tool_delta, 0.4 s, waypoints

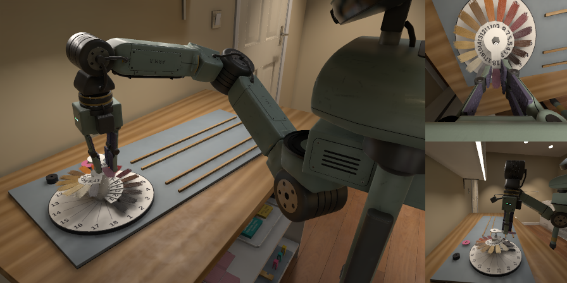R -231 373 613, -4 100 7, 80 -1 61, 18. Base. Camera 518, 1 45 89, 100 -3 0

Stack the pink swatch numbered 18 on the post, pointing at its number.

R493492499499500517499 B500500500
